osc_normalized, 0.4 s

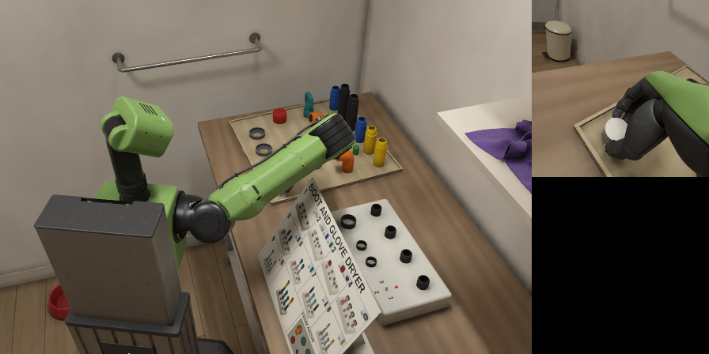R 446 -292 40, -19 14 -97, 53 85 2, 32, tips 15 22 125, 24 69 126, 6 68 126, -10 40 66. Base. Camera -792 -426 1187, 74 11 -67, 13 -99 -2

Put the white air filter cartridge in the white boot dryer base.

[0.004, -0.006, 0.126, 0.010, 0.008, 0.082, 0.68, 0.006, 0.066, -0.017, -0.005, -0.018, -0.006, 0.000, -0.018, -0.011, 0.000, 0.000, -0.014, 0.000, 0.000, 0.000]
